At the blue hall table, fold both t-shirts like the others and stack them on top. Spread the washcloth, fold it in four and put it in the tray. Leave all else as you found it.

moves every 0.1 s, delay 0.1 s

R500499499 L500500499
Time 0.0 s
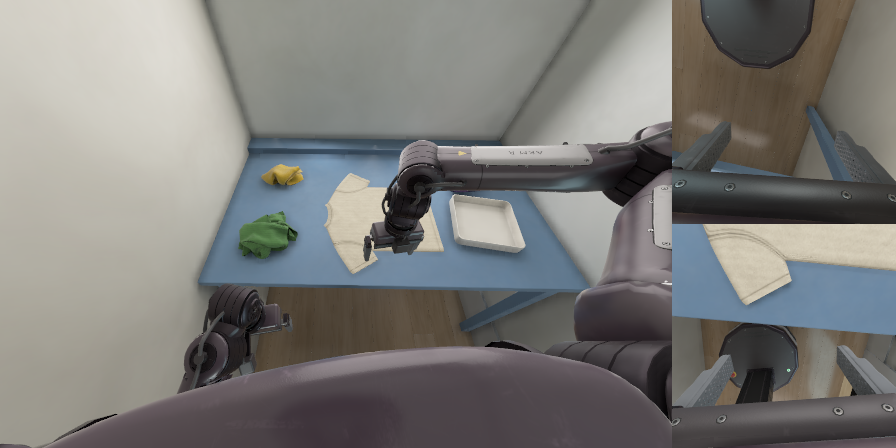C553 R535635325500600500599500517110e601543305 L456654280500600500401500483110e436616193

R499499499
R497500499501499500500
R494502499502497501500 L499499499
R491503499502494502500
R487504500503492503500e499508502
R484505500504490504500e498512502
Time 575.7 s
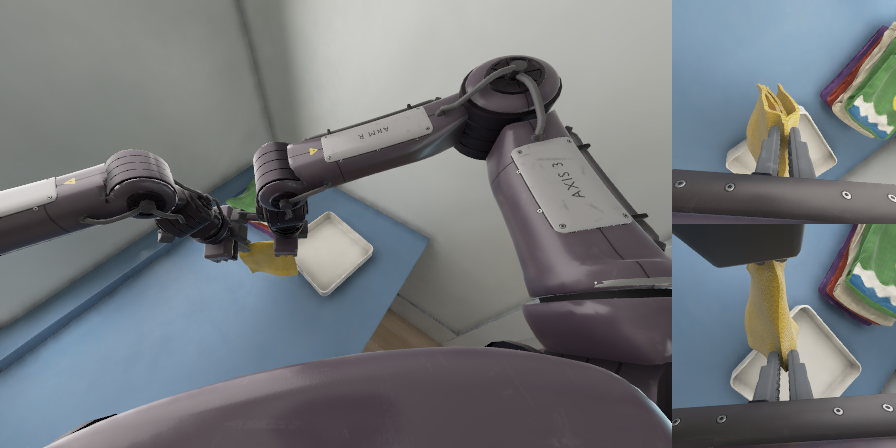C554 R470623327482595525491474596008e550533318 L444623324509596528487474596008e379543261

R520496523506487500500 L522495513506488500500
R517497522506488501500 L521497512506487501500
R515498522506489502500 L520499512506487502500
R515499523506489503500 L520500513506487502500e528494530
R515500523506489503500 L519500513506488503500e533488530
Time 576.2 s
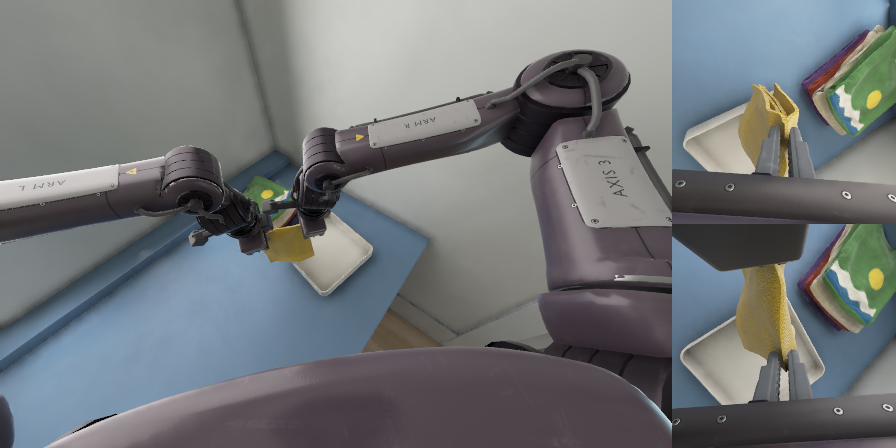C554 R479622340474592530470463588008e565532317 L455622331500592539466463586008e388541275

R514501522506489503500 L518500512506488504500e537486529
R514502522506488504500 L518502512506487503500e540486527
R513502522506488504500 L518503512506487503500e543488525
R512504521506489504500 L517503513506488504500e546489522
R511505520506489504500 L516505513506488503500e548491519
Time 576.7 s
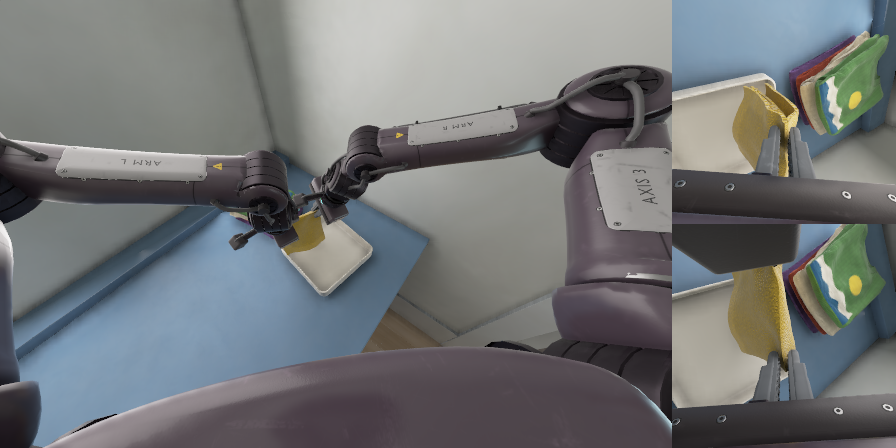C554 R485624353461586532456452575008e579534315 L464624339483587547450452572008e408534290

R511506521506489503500 L516506513506488503500e549494516
R510507521506489503500 L515506512506488503500e551497513
R507506516505490503500 L512505510506490503500e541499508
R503502507 L506502504e521502504
R500499501501499501497 Le505501501
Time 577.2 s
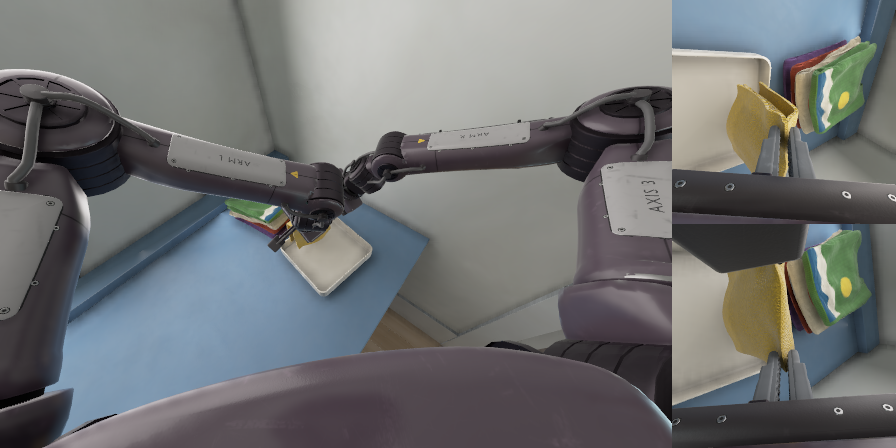C554 R490627364450581532446443561008e586538312 L472627346469580550441442556008e433531297

R497498498501500500500
hold
hold
hold
hold
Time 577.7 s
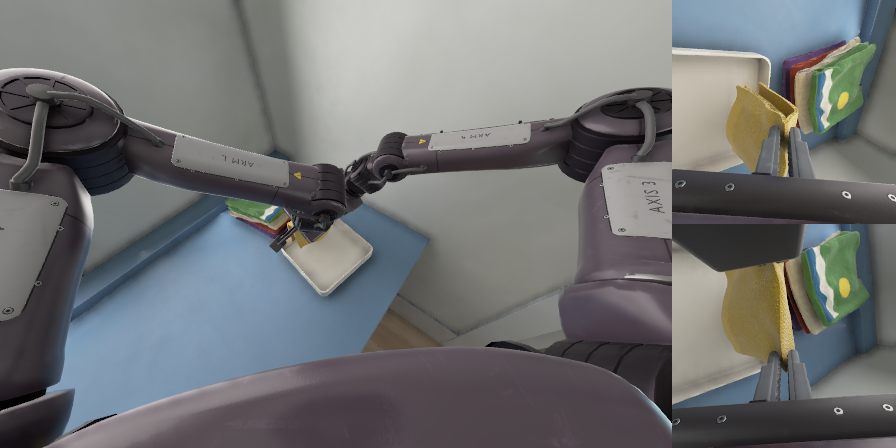C554 R490627364450580532446442561007e587539312 L472627346469580551441442556008e434531298

hold
hold
hold
hold
hold
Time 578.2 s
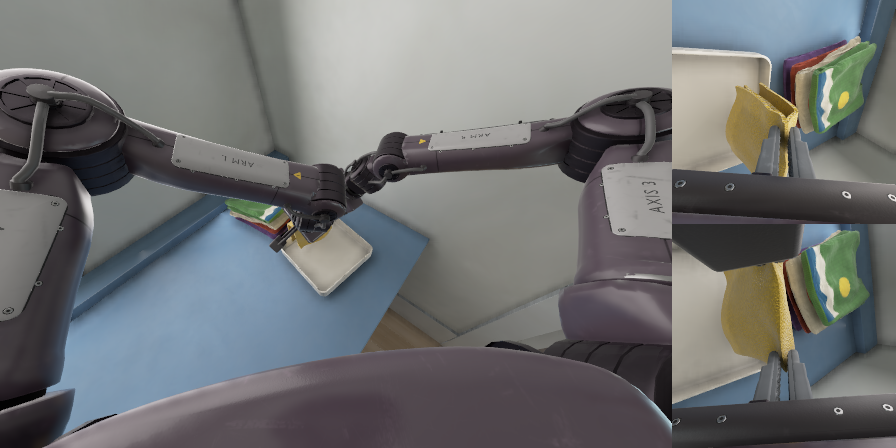C554 R490627364450580532446442561007e587539312 L472627346469581550441442556008e434531298

hold
hold
R498499498 L498499499
R497499498
L498499498
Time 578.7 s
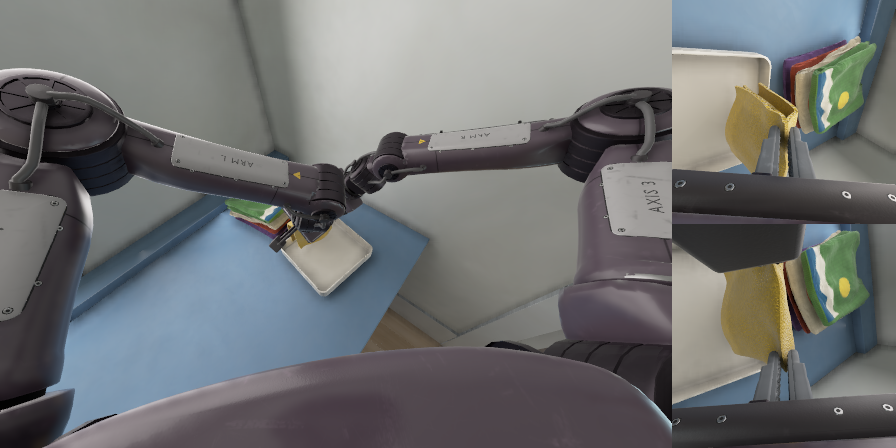C554 R490627364450580532446442561007e586539312 L472627346469581550441442556008e434531298

hold
R500499499
hold
hold
hold
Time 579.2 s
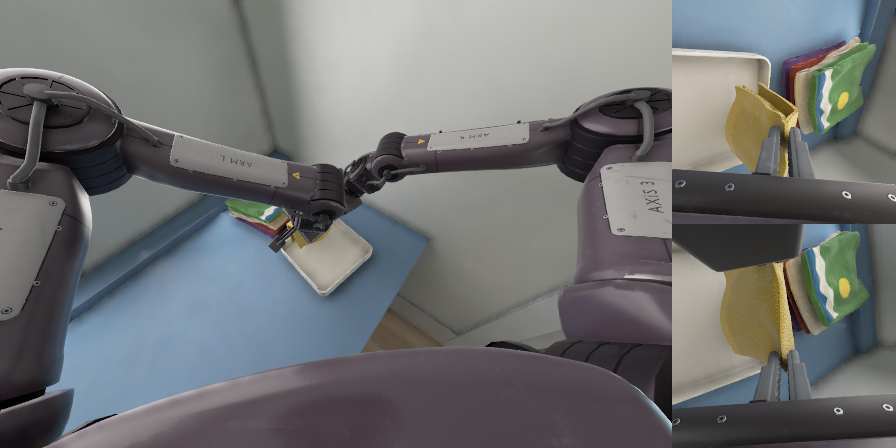C554 R490627364450580532446442561007e586539312 L471627346469580550441442556008e434530298

hold
hold
hold
hold
hold
R499504501503500503500 L499504502503499502500e515501502
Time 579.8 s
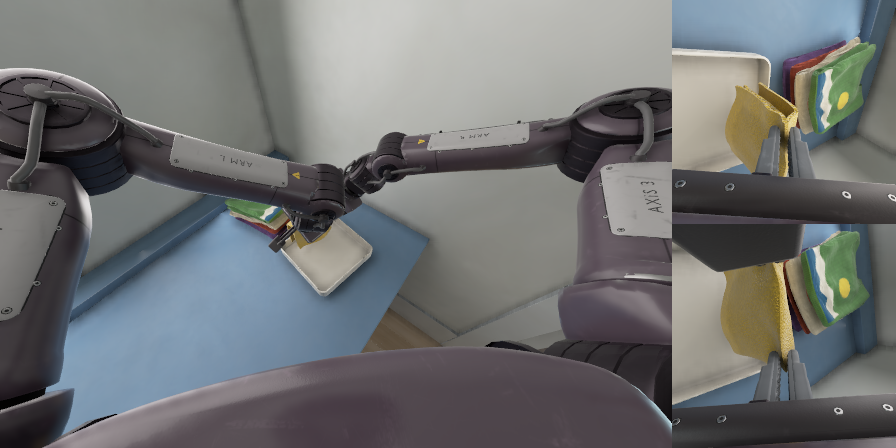C554 R490627364450580532446442561007e586539312 L471627346469581550441442556008e434530298

R499508504506500506500 L499509504507498505500e527499502
R501511504507500507500 L500510504508498506500e529506503
R501511503508500507500 L499510503508499507500e525511503
R499513501507500506500 L498512502507499506500
R498513501506500505500 L498514501506499505500
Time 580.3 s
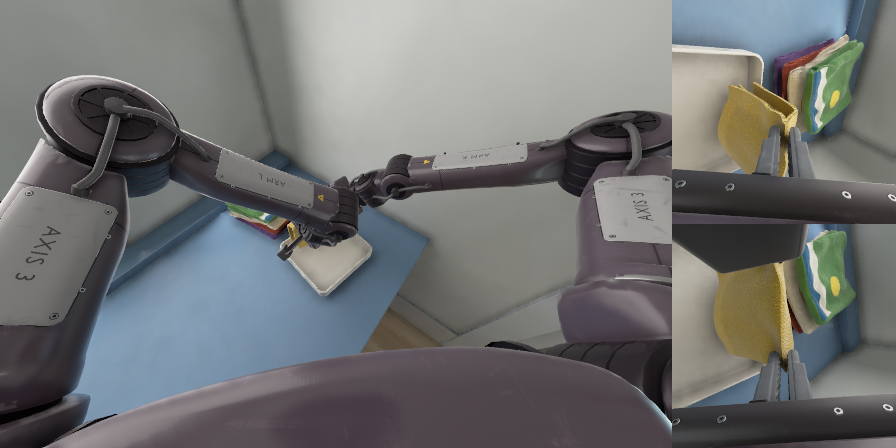C554 R489633366442571540453431555007e590545311 L471633348460571558446430547008e445532299

R497515500505500504500 L497515500505499504500
R498516499504500504500 L498515499504500503500e508520502
R501514498 L500514497502500502500e506520502
R503511496502501501500 L502512495501500501500
R506510492501501501500 L506510492
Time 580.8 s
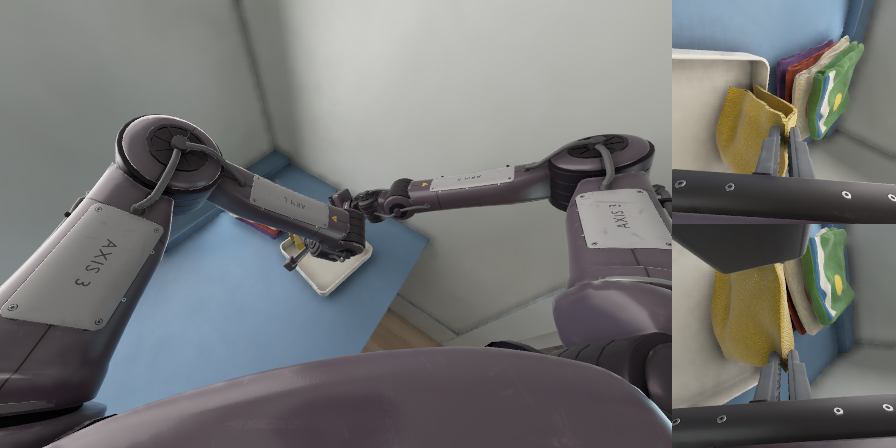C554 R490641366438565545458425550007e591552311 L471641348456565562450425542008e452542300

R509509488500500500500e509510494 L509509488
R511508487499500499500e510509493 L511508487500500499500
R511507487499500499500 L511507487499500499500
R510506487499500499500 L510506487498500499500
R509504488498500498500 L509505488498500498500
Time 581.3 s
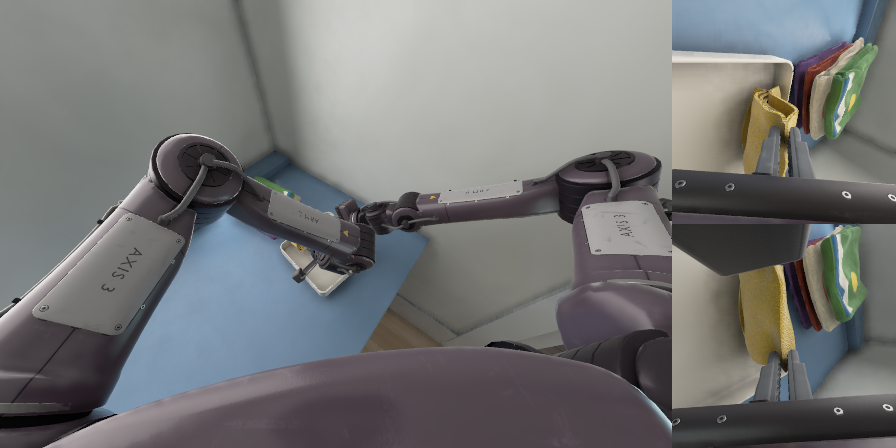C554 R495646361439566544457426551007e595556308 L476646343457566562449426543008e456547300

R505502492 L506502492
hold
hold
hold
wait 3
R504500495 L503501494499500499500
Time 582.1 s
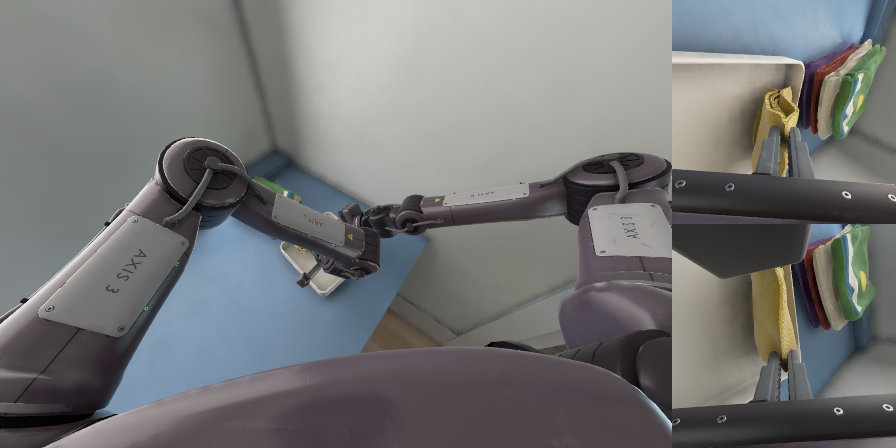C554 R497647358440567543456427552007e597556307 L479647340458567561448427544008e458548300

R508501490499499499500 L507502490
R509502488498499498500 L509503488498501499500
R509503489498500498500e506503495 L509503489498501498500
R509505489497500497500e505506495 L508505489498500498500
R507505490e504504496 L507505490498500498500
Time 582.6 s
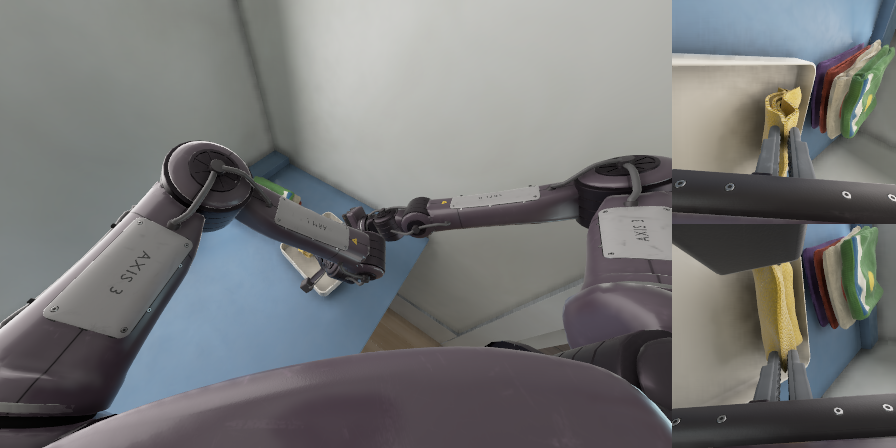C554 R501648355441570541454429554007e600556304 L483649336460570559447430547008e459549300

R504503494499500499500e502502498 L504503493
R501501497499500499500e500501500 L501501497499500499500
hold
R499499499
hold
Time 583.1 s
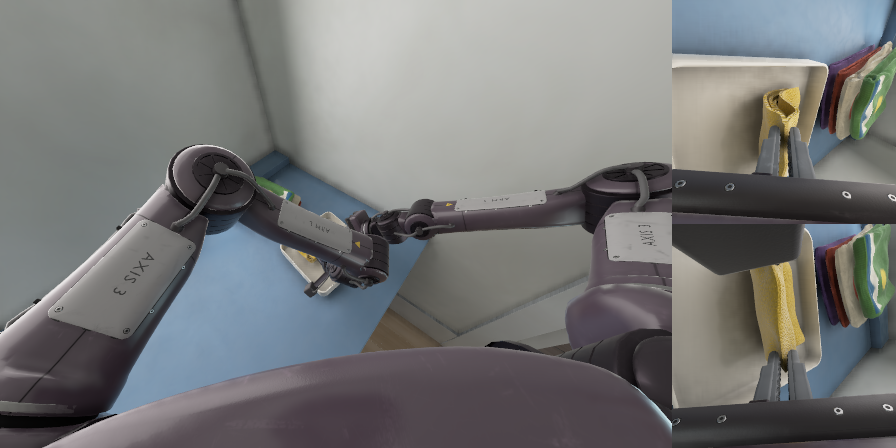C554 R503650352443572539452432556007e602557303 L485650334461572557445432548008e459550300

hold
R502502496500500499500 L502502496
R505507493499500498500 L505507492499500498500
R507511490498500497500 L507510490498500498500
R508512490498500497500 L507511491498500498500
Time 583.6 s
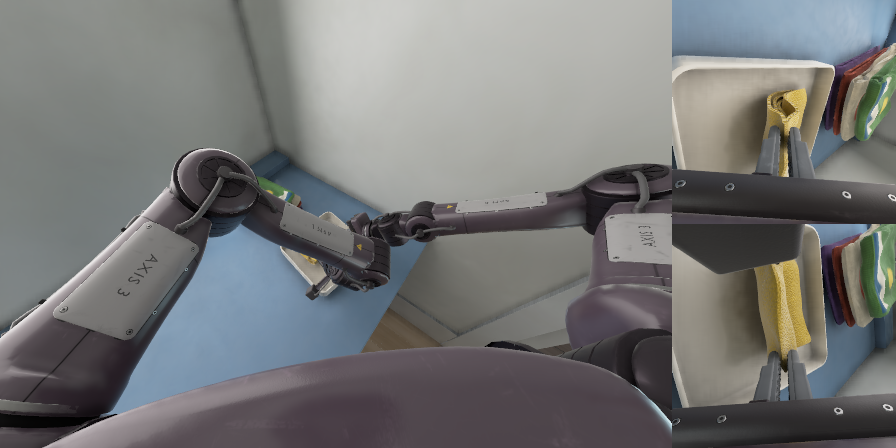C554 R505652350444573539451433556007e603557302 L486652332462573557444433549008e460551299

R507512491498500498500 L507512491498500498500
R507512492 L507512491498501498500
R506512492499500499500 L506512491e499515499
R506513492499500498500 L505512493499500499500e497518499
R504514494 L504514494
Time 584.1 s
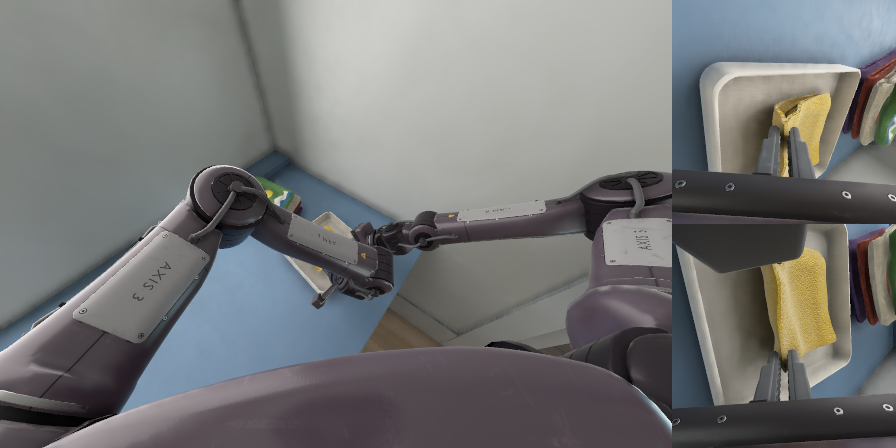C554 R509659346446576537449436558007e603559301 L490659328464576555443436552008e462557299

R503514495e500513497 L503514495
R503509496 L502509495e500511498
R502503497 L501503497
hold
hold
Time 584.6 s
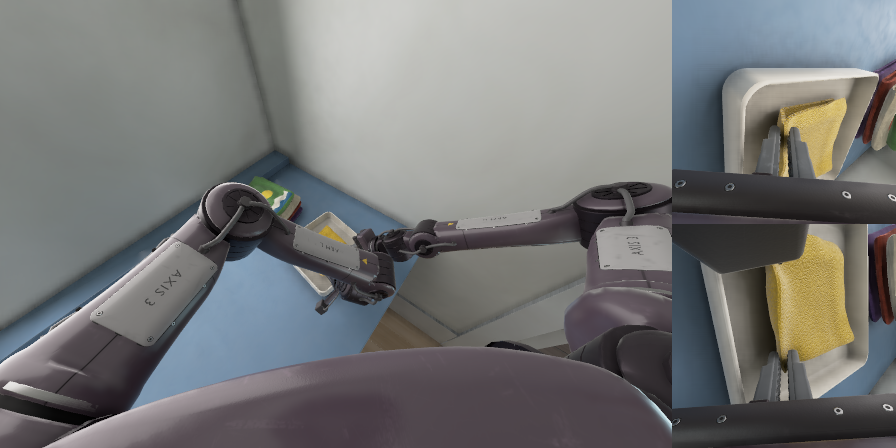C554 R511664345447576537449437558007e604563300 L492664327464576554443436552008e462564298

R499500499500500500514 L499499499500500499513
hold
hold
hold
hold
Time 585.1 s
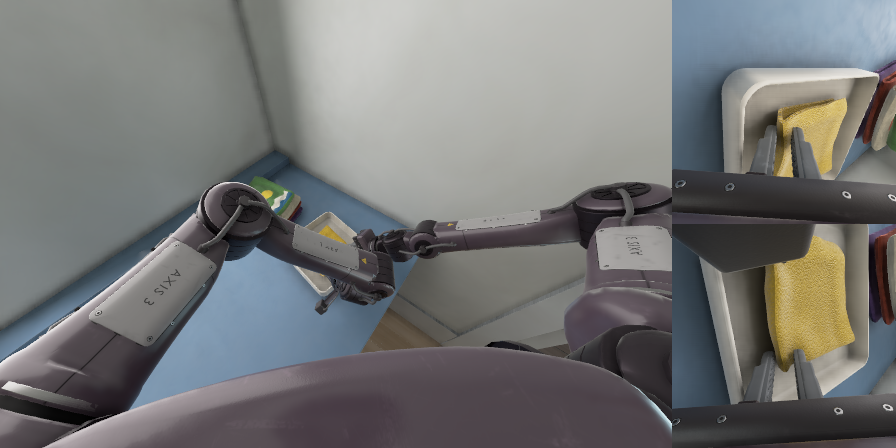C554 R511665345447576536449437558021e604564300 L492664327465576554442437552021e462563298

hold
hold
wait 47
R504493498497500498500 L501494494498500498500
R508486497495499496500 L502488490496501496500
R508483498495499495500 L500484490495501495500
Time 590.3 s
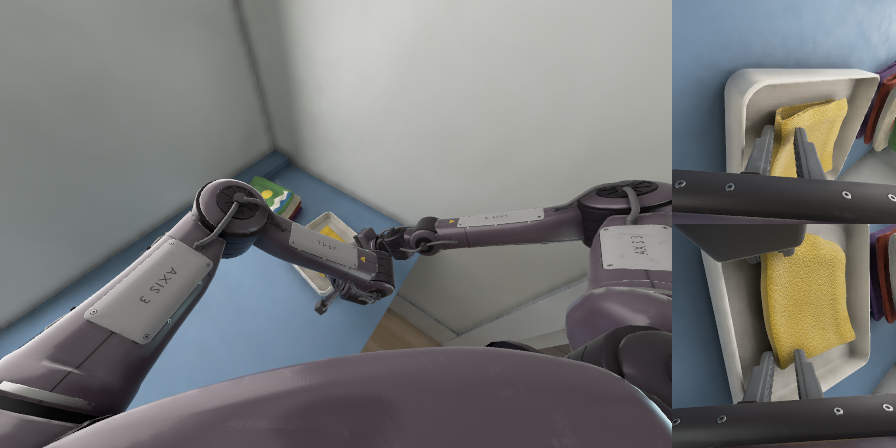C554 R512663345448578534448439560021e604562300 L492663325466578553441439553021e461563298

R506484499495499494500 L498484492494501495500
R505483500495500494500 L498484493494500495500
R504482501494500495500 L498483495495500495500e484480504
R503483502494499495500e498492503 L497482497495501495500e487474503
R501483502495499495500e492488508 L498483498495501495500e488472502
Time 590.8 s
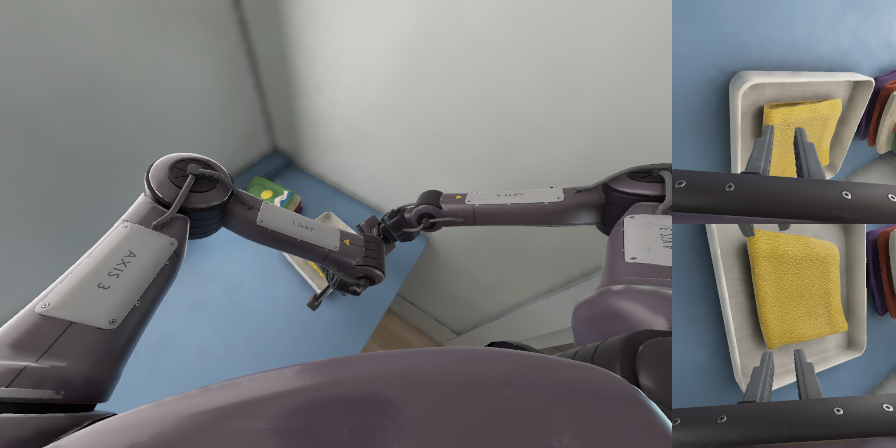C554 R516653345456586525442451565021e606555300 L492654322475586545437451560021e451554301

R500483503495500495500 L497483499495500495500e487472500
R499483504495500494500 L495483500495500495500
R497484504495499494500 L494484501494500495500
R496483505495499495500 L493484502494501495500
R495483505495500495500 L492484502495501495500
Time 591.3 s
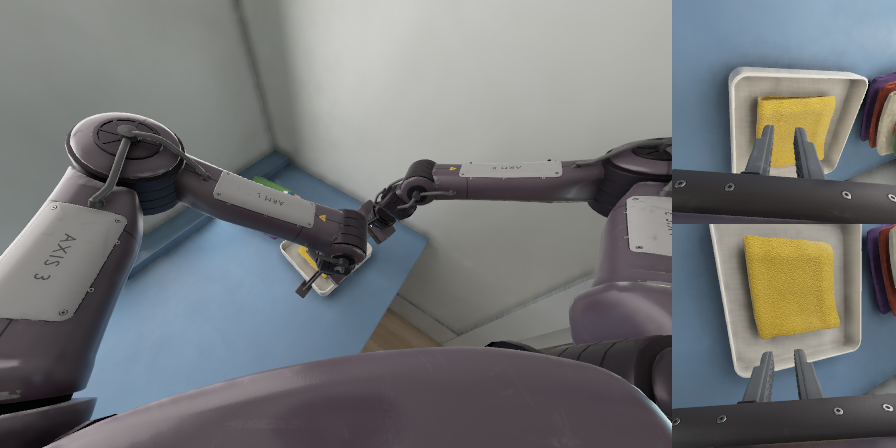C554 R515645347464592516437463568021e601549304 L490645322484592536433463564021e442541301

R495484504495500495500 L492484502496500495500
R496490502 L495490500497500497500
hold
R501499499
hold
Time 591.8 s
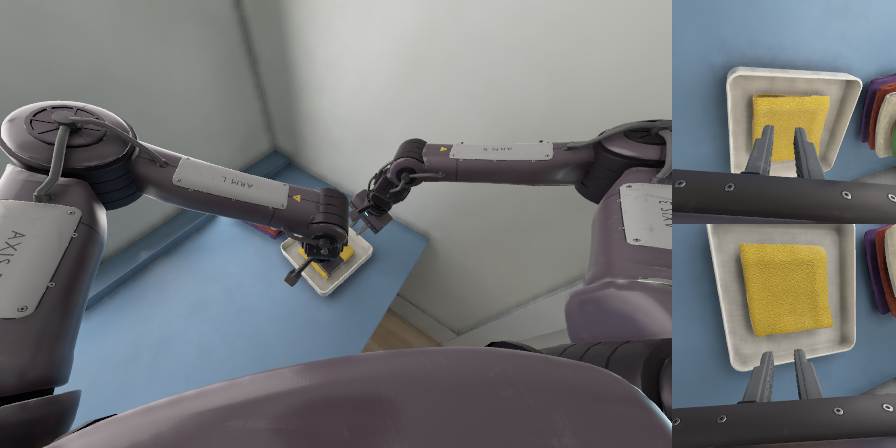C554 R514640349469595511435470570021e596545308 L488640323489595531432471567021e432538299

hold
hold
hold
hold
R497509497497499498500 L502509503498500497500
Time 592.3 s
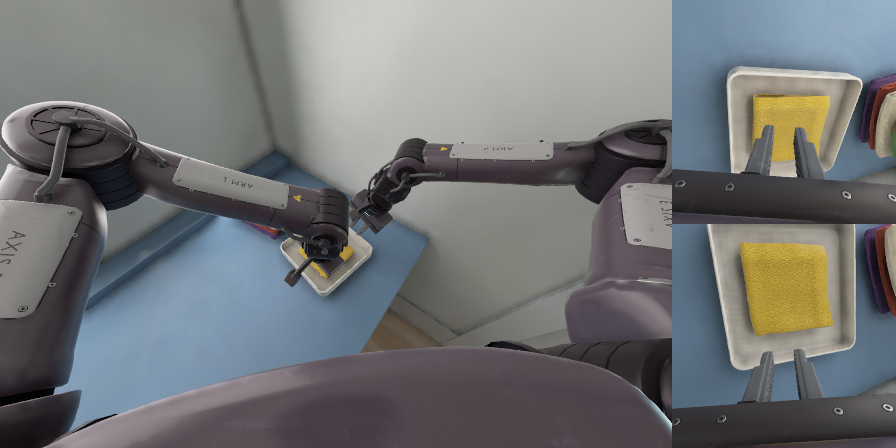C554 R514640349469594511435470570021e596545308 L488640323489595531432470567021e432538299

R494519494494499495500 L505518506496501494500
R492523494493499494500 L505522507495501493500
R492522495493499495500 L504521506495501493500e493513500
R494522494493499495500 L504521504495501493500
R496521494494499495500 L505521503495500494500
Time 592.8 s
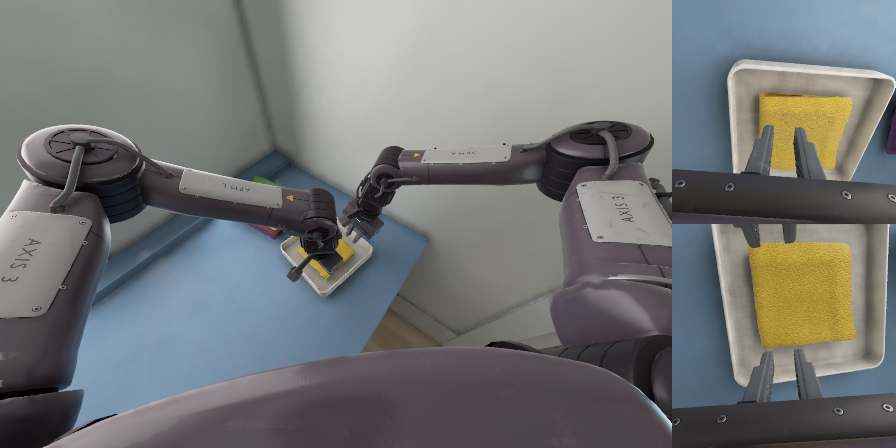C554 R511650347477597500432484571021e587549313 L491650327500597523430483570021e429544299

R496521495495499496500 L504521502496500494500
R496521496496500496500 L502521502496501495500
R497522496496500496500e475509508 L501522502496501496500
R497521497496499496500e475508506 L501521502496500496500
R498512499e485508503 L501513500498500497500
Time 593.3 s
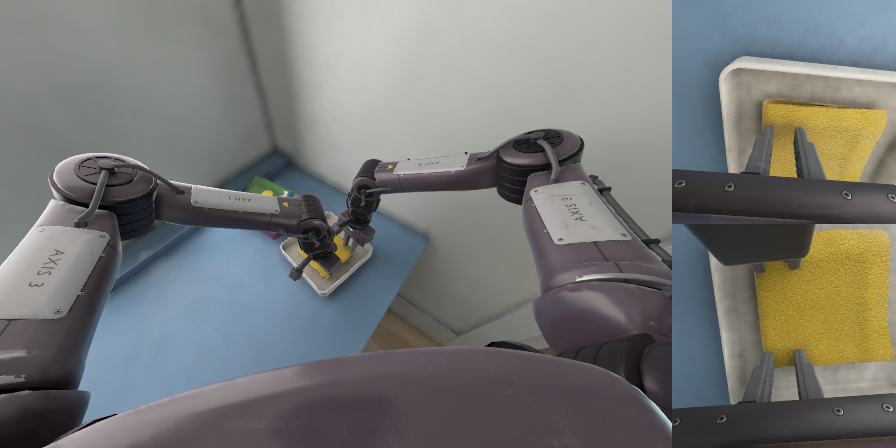C554 R510663345485598490430497571021e575554317 L492663329509599515430496571021e427553299

R499503498500500499500
hold
L500499499500500500500
L499499499
hold
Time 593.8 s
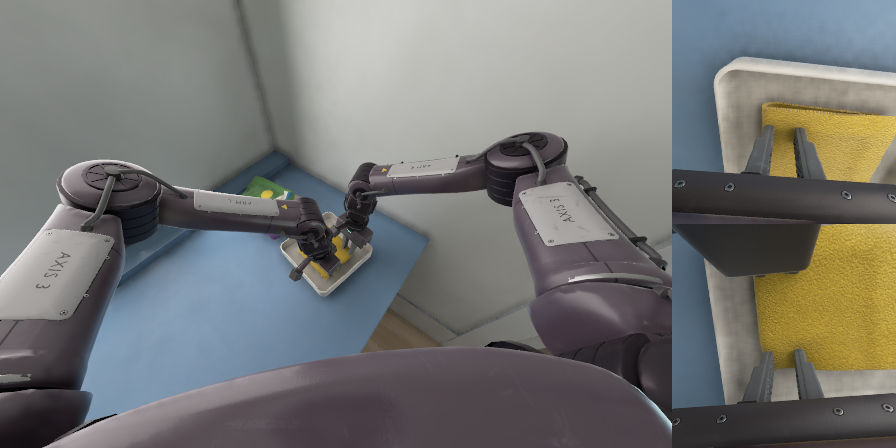C554 R509665345487599489430498571021e571556318 L493665329511599513430498571021e426555299

hold
L500500499
R499501499 L500501499
R499503499 L500502499
R499503498
R499502498 L500501499
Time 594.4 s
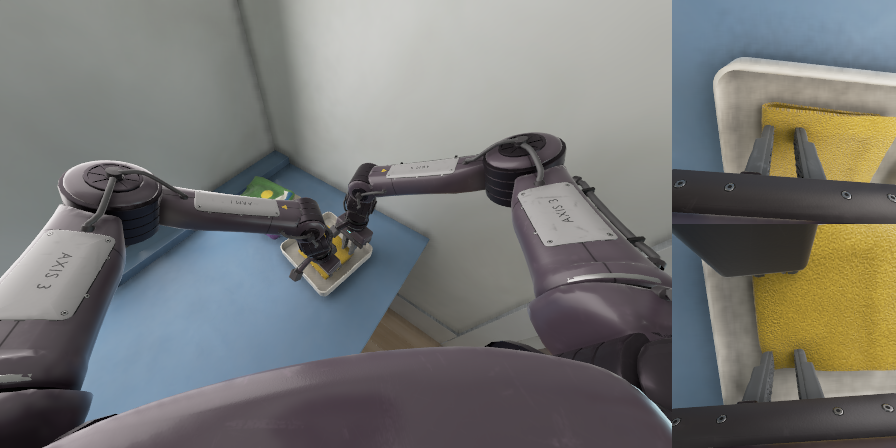C554 R509665345487599489430498571021e571556318 L493665329511599513430498571021e426556299

R499502499 L500501500
hold
L499501499
R499502499
L499502499
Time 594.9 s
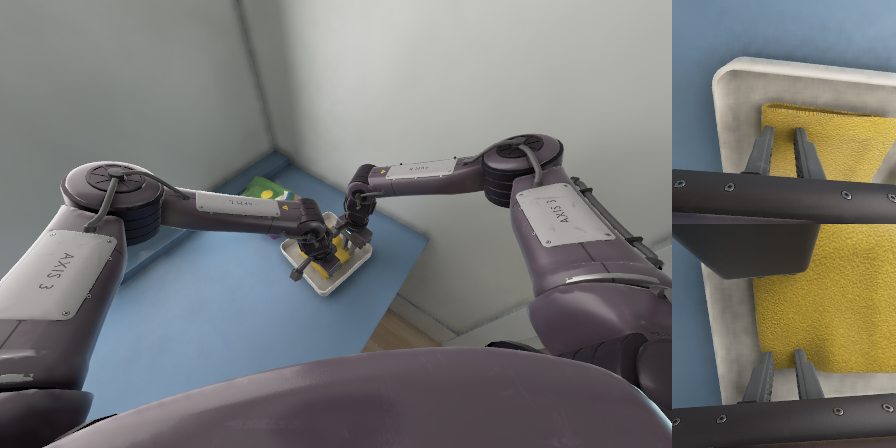C554 R509666345487599489430498571021e571557318 L493666329511599513430498571021e427556299

hold
R499501499500500500497
R499502499500500500490
R499502499500500500490
R499502499500500500505
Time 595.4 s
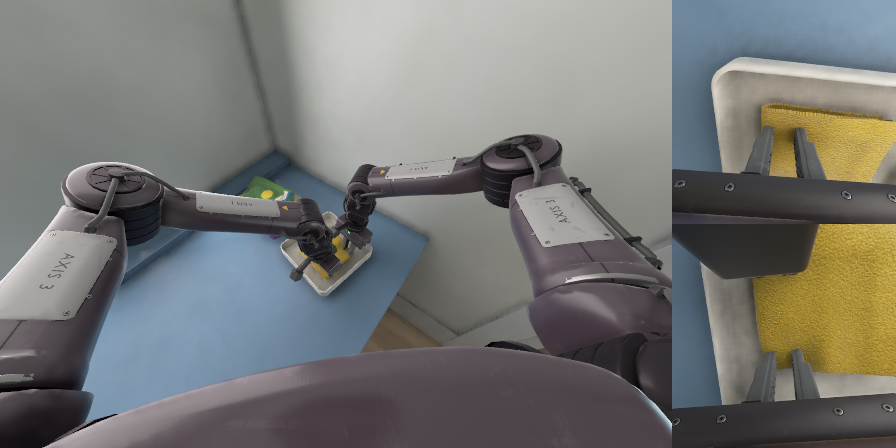C554 R509666345487599489430499571012e571557318 L493666329511599513430498571021e427556299

R499502499
hold
hold
L500501499
hold
hold
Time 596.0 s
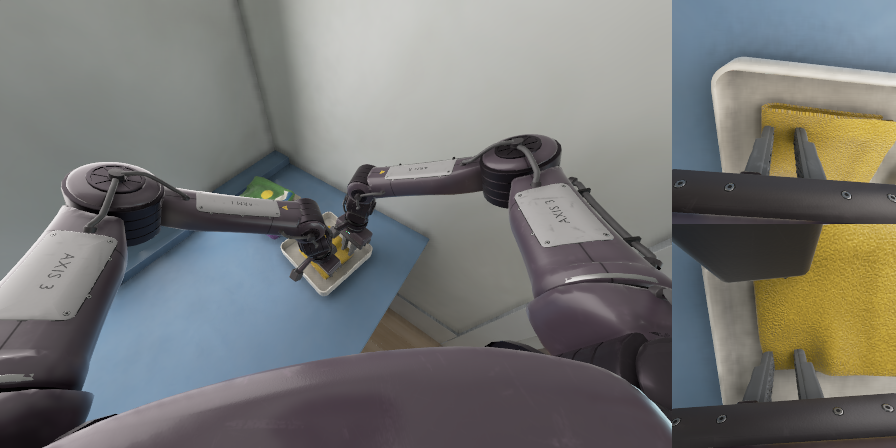C554 R509666345487599489430499571021e570557318 L493666329511599513430498571021e427556299

R501488501502500501500 L499489498501500501500
R502475502503500503500 L499477497502500502500
R503469502503500503500 L498471496503500502500
R505469501504500503500 L497470494503500503500
R505469502505500504500 L496469495504499505500
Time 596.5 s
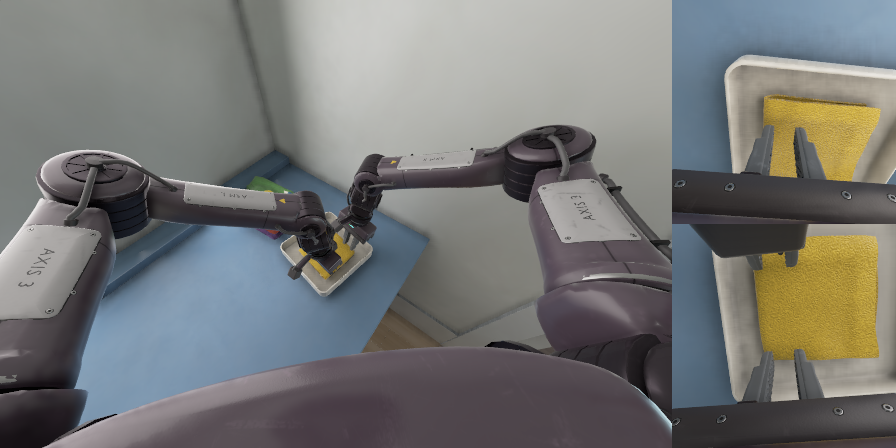C554 R510656346484598493430494571021e576553317 L492656328508598516430494571021e425551298

R505469503505501505500 L495470494505499506500e504478500
R506470505506501505500 L494471493505500506500e506477500
R507470506506501504500 L493471492504499506500
R507470506506501504500 L492470491505499506500
R506473505505500504500 L492472491505500505500
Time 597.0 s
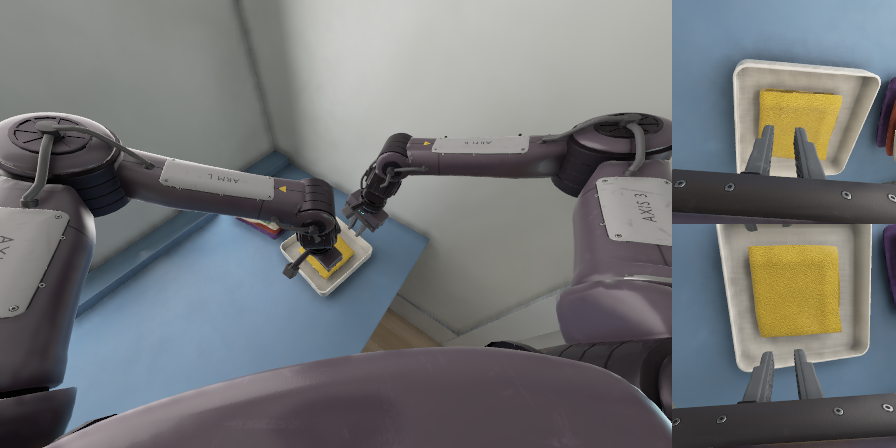C554 R514640349475597504432480571021e589545311 L489640325497597525430480569021e426540298

R504483503503500503500 L494483494503500503500
hold
hold
hold
hold
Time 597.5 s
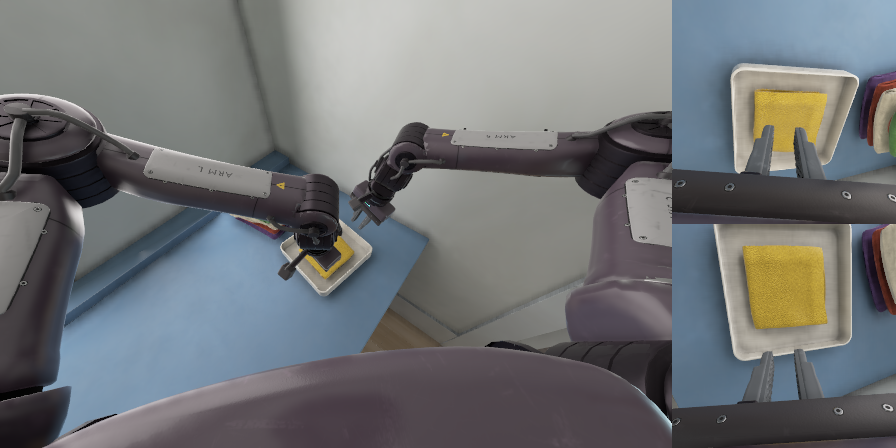C554 R515634351472596508433475570021e595543308 L487634323494596528431475568021e426535298

hold
hold
hold
R504490496501503499540e501492498 L486491492499501501540
R508482493501506499540 L474483485499502501540
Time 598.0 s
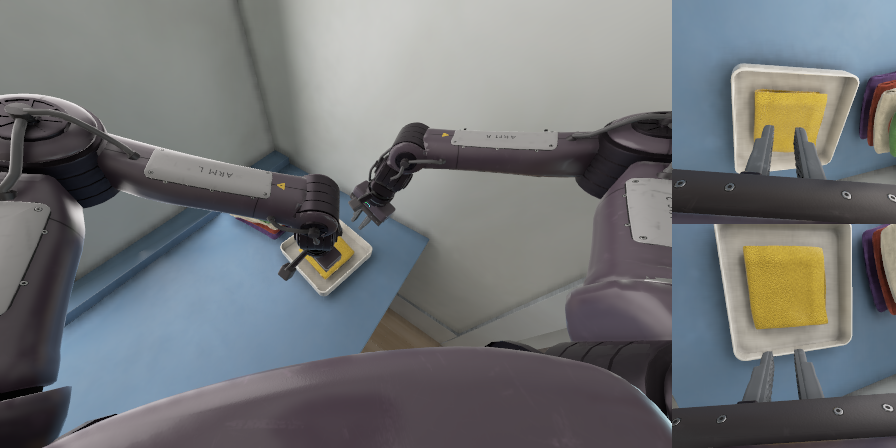C554 R515634350472596508434475570021e595543308 L487634323493596528431475568021e426535298

R510479490501507499540 L469481481499503501540e471481486
R510479489501507498540 L468482481499504501540e475473482
R511481490501507498540 L468484483499503501540e474476480
R511483490500507498540 L468485484498503502540
R511484490500507498540 L468488485498503502540
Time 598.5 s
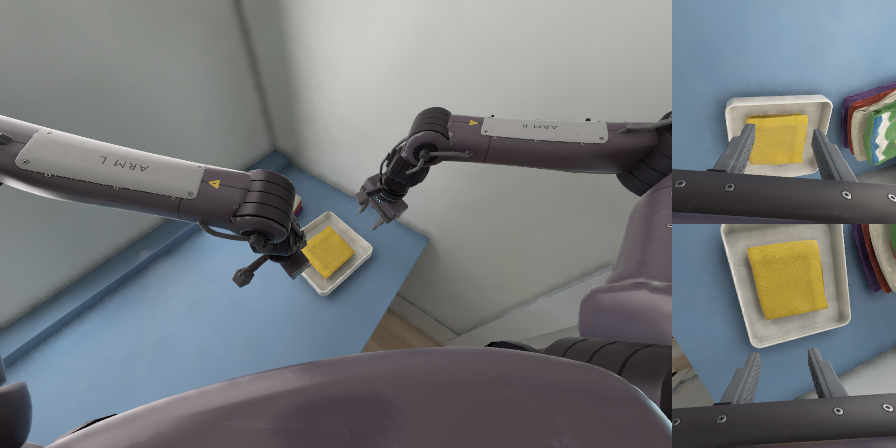C554 R522623346476596513443475578057e601538303 L470624314493596527436475572061e412524289

R511485489501507499540 L467490485499503501540
R512487487501507499540 L466492485499503501540
R512487486500507499536 L466493485499503502532
R512487485500508500500 L465494485499503503500e472499472
R513488485500508500500 L465494486498503502500e472500468
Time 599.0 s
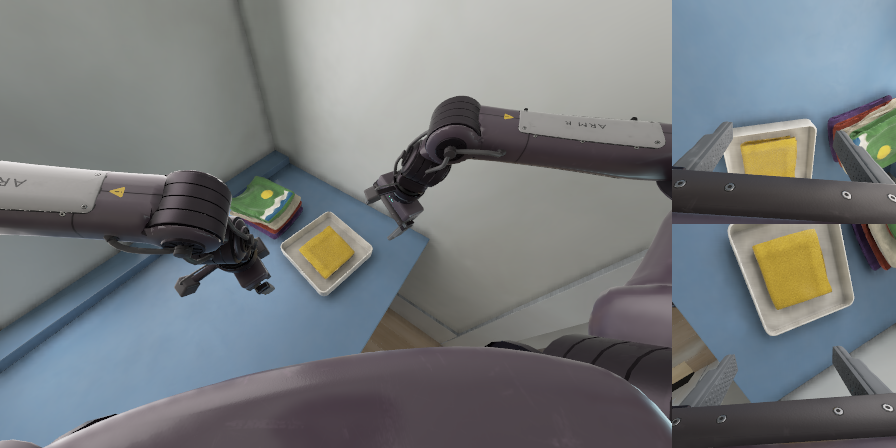C554 R529615340480596517454475585101e608536297 L452619306492596525441475577110e395522275

R513489484500507500500 L465494487498503502500
R513489484499507500500 L464495487499503502500
R513489483499508500500 L463496487499503502500
R513490481500508500500 L463496487499502502500
R514491480500507499500 L463496488499502503500
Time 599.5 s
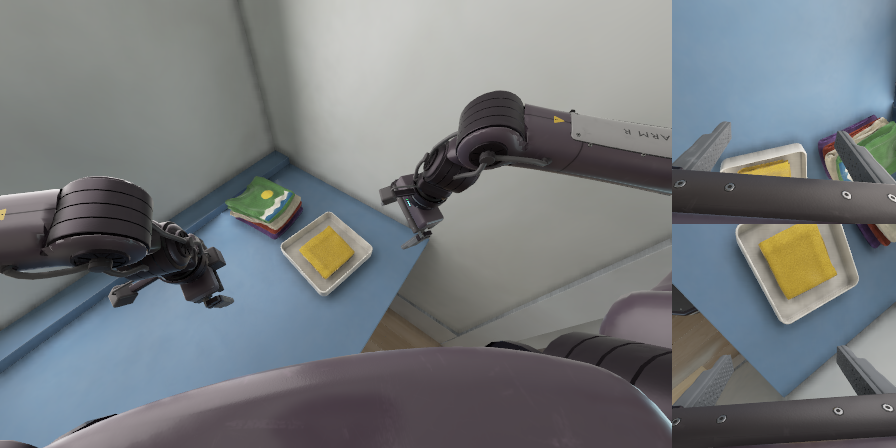C554 R536610332482596520467475591110e615537289 L433617299490597523447475581110e379526254

R515492480500507499500 L463497489499503503500
R515493480500508500500 L462498489499503502500
R514495481500507500500 L464499490499503502500e491523459
R508497487500504500500 L478500493
hold
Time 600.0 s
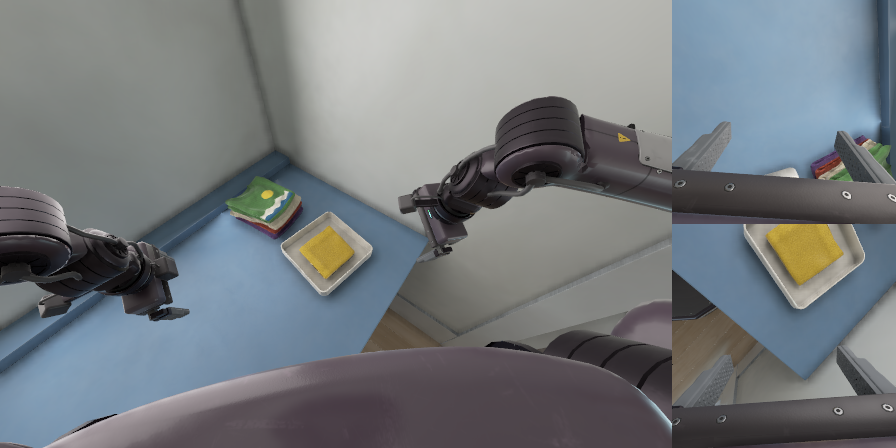C553 R544606322485596523480475595110e622539280 L413616294488597522452475584110e370539230

R501500500
hold
hold
hold
hold
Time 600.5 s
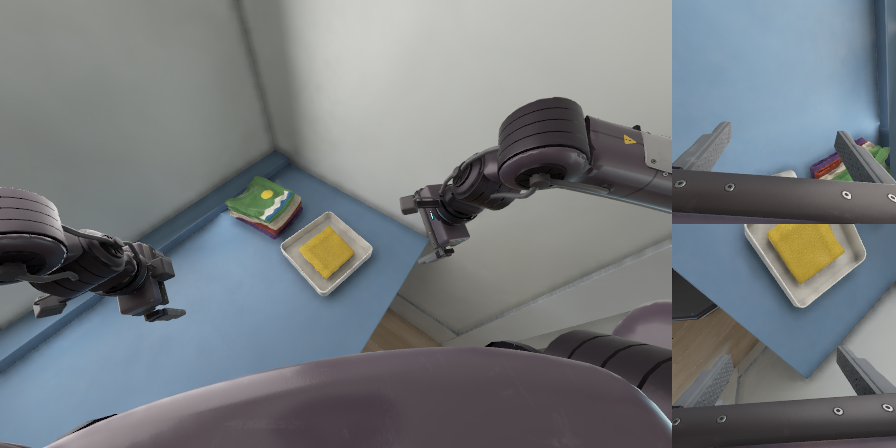C554 R544606321485596522480475595110e622540279 L413616294488597521452475584110e370540228

L500499498
hold
hold
hold
hold
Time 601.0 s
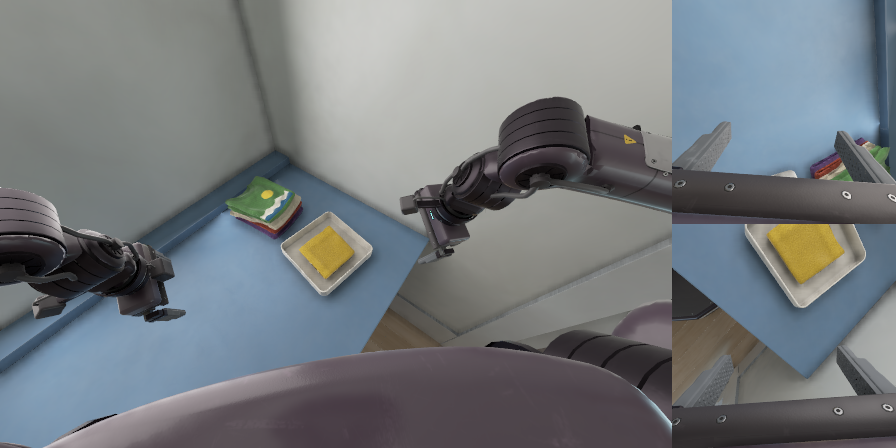C553 R544606322485596522480475595110e622540279 L413616293488597522452475584110e370540228

hold
hold
hold
hold
hold
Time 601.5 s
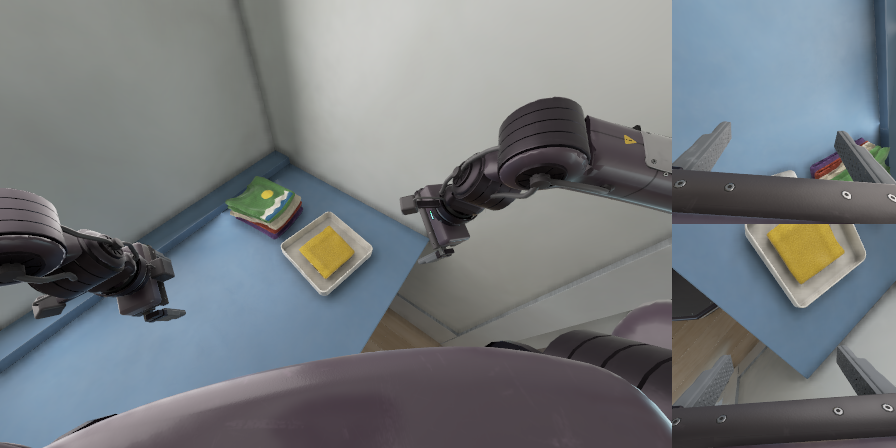C553 R544606322485596522480475595110e622540279 L413616293488597522452475584110e370540228

done
